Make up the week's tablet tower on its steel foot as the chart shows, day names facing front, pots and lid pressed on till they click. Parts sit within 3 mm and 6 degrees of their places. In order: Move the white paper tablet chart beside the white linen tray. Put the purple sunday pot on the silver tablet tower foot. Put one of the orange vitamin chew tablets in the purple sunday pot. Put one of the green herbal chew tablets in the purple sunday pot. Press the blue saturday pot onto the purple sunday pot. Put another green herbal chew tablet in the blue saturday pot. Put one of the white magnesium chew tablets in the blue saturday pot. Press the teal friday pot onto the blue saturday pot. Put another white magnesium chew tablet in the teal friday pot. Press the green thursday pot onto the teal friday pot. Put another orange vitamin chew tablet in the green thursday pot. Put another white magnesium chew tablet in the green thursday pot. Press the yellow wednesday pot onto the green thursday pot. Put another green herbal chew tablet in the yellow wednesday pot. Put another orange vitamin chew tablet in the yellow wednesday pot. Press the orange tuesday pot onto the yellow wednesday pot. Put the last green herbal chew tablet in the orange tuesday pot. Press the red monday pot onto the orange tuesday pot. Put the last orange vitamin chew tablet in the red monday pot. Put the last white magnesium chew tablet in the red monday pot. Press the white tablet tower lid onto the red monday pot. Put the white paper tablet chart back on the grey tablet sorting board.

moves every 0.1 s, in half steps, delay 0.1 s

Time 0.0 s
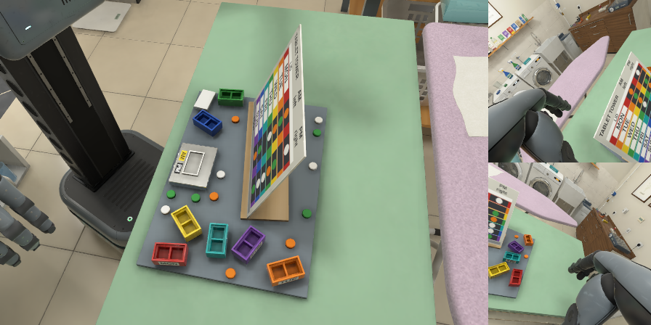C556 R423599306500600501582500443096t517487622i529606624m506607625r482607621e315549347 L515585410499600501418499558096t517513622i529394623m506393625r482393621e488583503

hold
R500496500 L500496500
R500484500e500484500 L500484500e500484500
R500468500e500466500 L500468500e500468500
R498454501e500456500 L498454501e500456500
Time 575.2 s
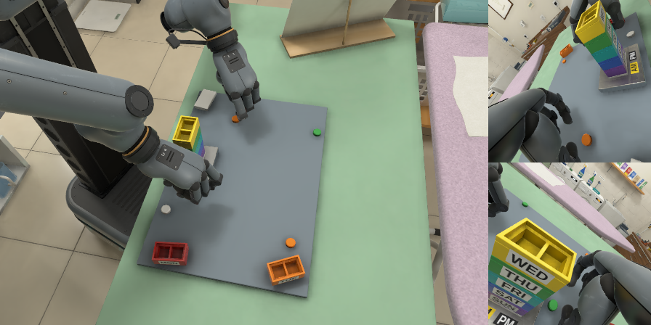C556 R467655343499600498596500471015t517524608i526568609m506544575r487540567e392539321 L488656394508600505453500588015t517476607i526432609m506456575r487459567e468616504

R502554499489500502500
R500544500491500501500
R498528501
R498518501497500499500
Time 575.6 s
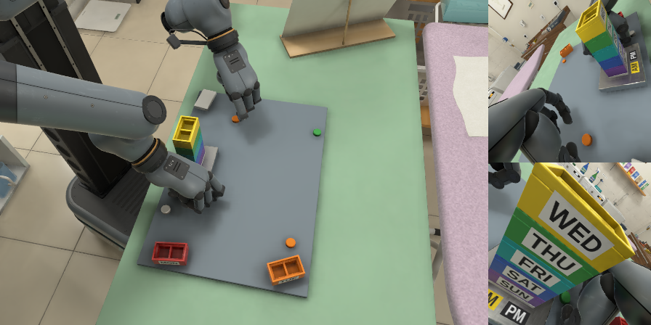C556 R467665342497600491596500471015t517524608i526568609m506544575r487540567e398547321 L489656394508600505453500588015t517476607i526432609m506456575r487459567e468616504

R501514502
R498510501
hold
hold
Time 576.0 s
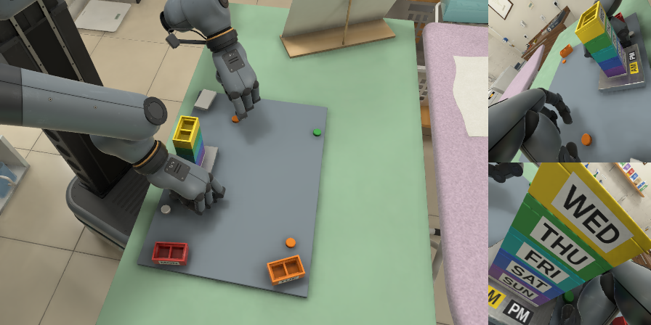C556 R467666343498600491596499471014t517525607i526568608m506544575r487540567e398550321 L488656394509600505453500588015t517476607i526432609m506456575r487459567e468616504

R497494499505500501500
R497476499512500500500
R501452497512500497500
R499436498510500497500
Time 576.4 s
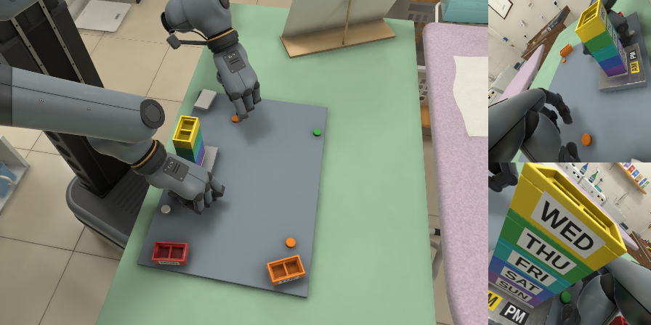C556 R467663343498600496596501471015t517524608i526568609m506544575r487540567e397548321 L489656394508600505453500588015t517476607i526432609m506456575r487459567e468616504

R500444500506500499500
R500464500e492466507
R503482501
hold
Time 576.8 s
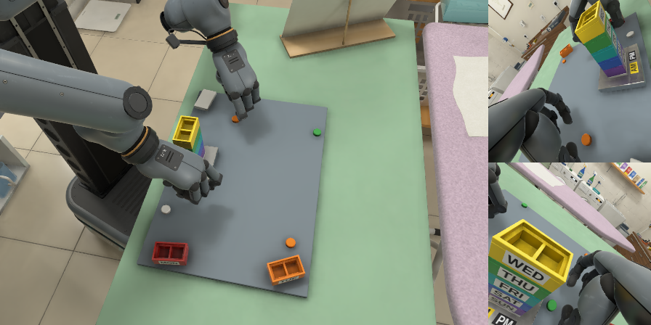C556 R467653342499600499596501471015t517524608i526568609m506544575r487540567e392539321 L488656394508600505453500588015t517476607i526432609m506456575r487459567e468616504

R500500500
hold
hold
hold
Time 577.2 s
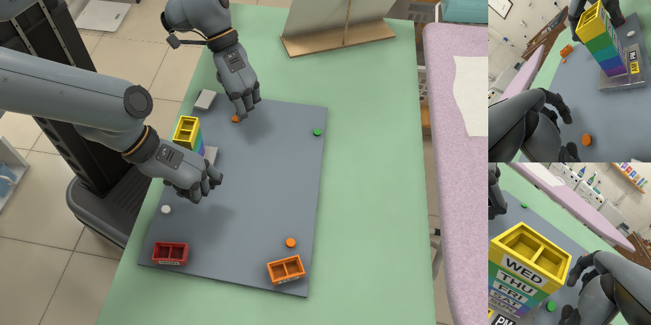C556 R467653342499600500596501471015t517524608i526568609m506544575r487540567e392538321 L488656394508600505453500588015t517476607i526432609m506456575r487459567e468616504

R501516502496500500500
R499534503494500501500
R498550501492500502500
R500554500489500502500
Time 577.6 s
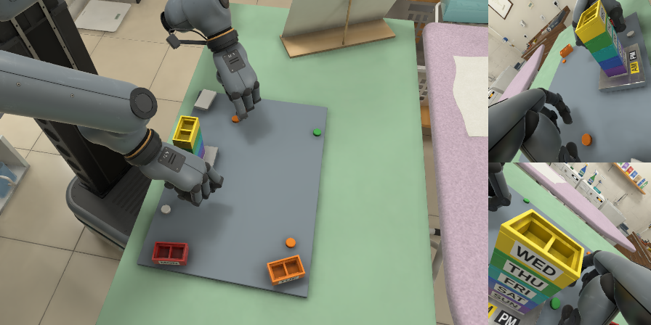C556 R467658343498600497596501471015t517524608i526568609m506544575r487540567e394541321 L488656394508600505453500588015t517476607i526432609m506456575r487459567e468616504

R501544502491500501500
R499528503
R498518501497500499500
R498514501
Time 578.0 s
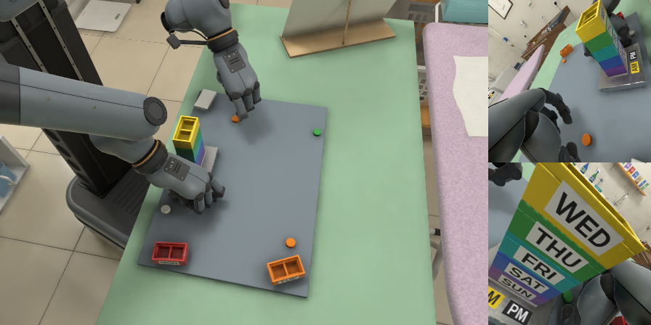C556 R467666343497600492596500471015t517524608i526568609m506544575r487540567e398548321 L488656394508600505453500588015t517476607i526432609m506456575r487459567e468616504

hold
hold
hold
R499494498505500501500
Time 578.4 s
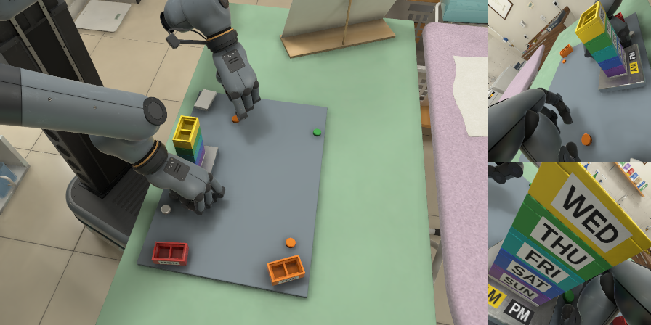C556 R467666343498600491596499471014t517525607i526568608m506544575r487540567e398549321 L488656394508600505453500588015t517476607i526432609m506456575r487459567e468616504

R499476498511500498500
R501452497512500497500
R499436498511500498500
R498444501506500499500
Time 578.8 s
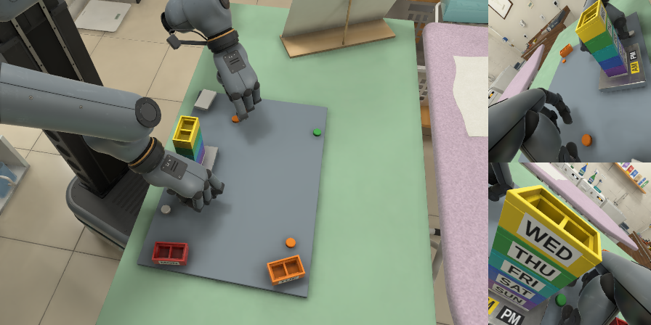C556 R467660342499600498596500471015t517524608i526568609m506544575r487540567e395545320 L488656394508600505453500588015t517476607i526432609m506456575r487459567e468616504

R499464503e491468505
R500484500
R502494499
hold
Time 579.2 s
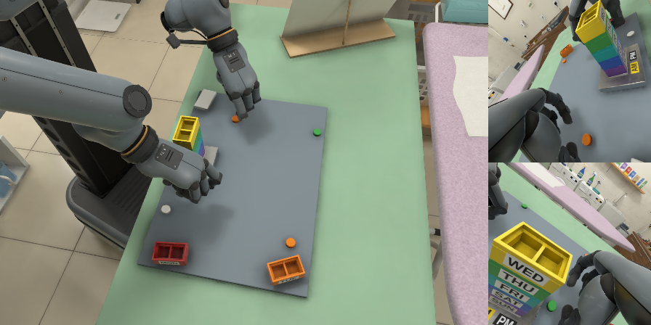C556 R467653343499600500596501471015t517524608i526568609m506544575r487540567e392538321 L488656394508600505453500588015t517476607i526432609m506456575r487459567e468616504

hold
R500516500496500500500
R501536502492500502500
R501550502490500503500
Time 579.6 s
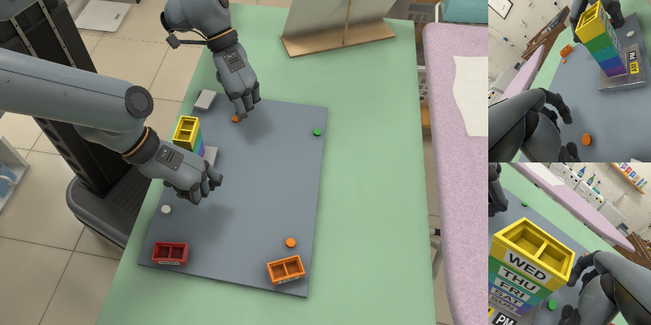C556 R467655343499600498596500471015t517524608i526568609m506544575r487540567e392539321 L488656394508600505453500588015t517476607i526432609m506456575r487459567e468616504

R502554499489500502500
R500544500491500501500
R499528503
R498518501497500499500
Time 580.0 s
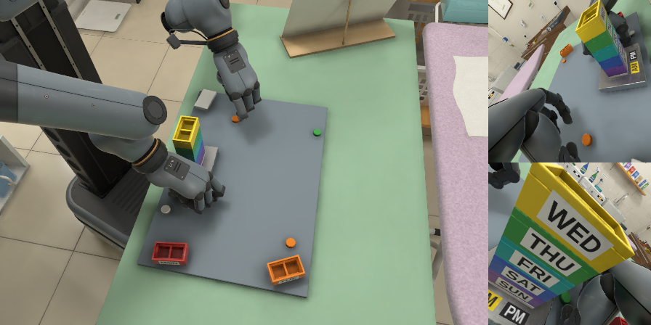C556 R467665342497600492596500471015t517524608i526568609m506544575r487540567e398547321 L489656394508600505453500588015t517476607i526432609m506456575r487459567e468616504

R498514501
R500510500
hold
hold
R497494499505500501500
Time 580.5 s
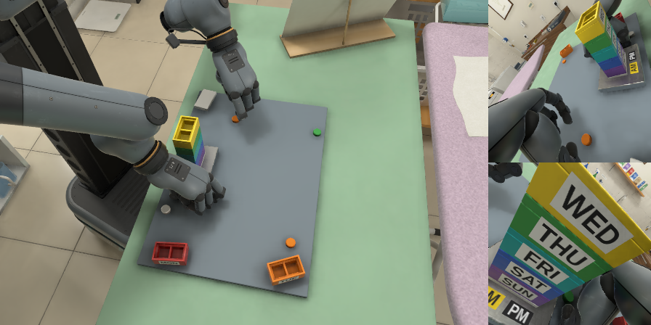C556 R467667343498600491596499471014t517525607i526568608m506544575r487540567e399549321 L488656394509600505453500588015t517476607i526432609m506456575r487459567e468616504

R499476498512500500500
R501452497512500497500
R499438498511500498500
R498444501506500499500e481452504
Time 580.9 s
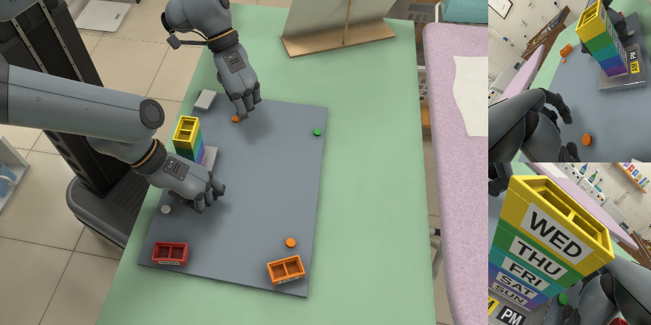C556 R467662342498600497596501471015t517524608i526568609m506544575r487540567e395545321 L489656394508600505453500588015t517476607i526432609m506456575r487459567e468616504

R501462502
R502482499
hold
hold
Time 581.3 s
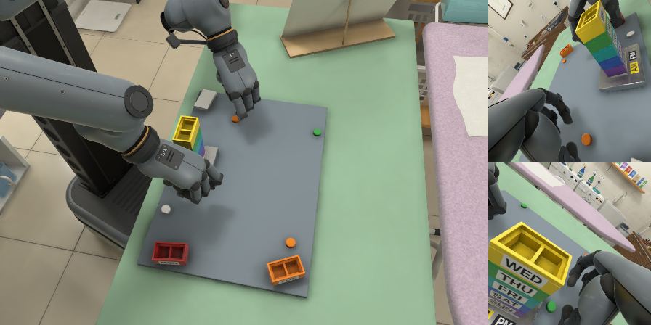C556 R467653342499600500596501471015t517524608i526568609m506544575r487540567e392538321 L488656395508600505453500588015t517476607i526432609m506456575r487459567e468616504

hold
R498516501496500500500
R499534503492500502500
R499550503490500503500
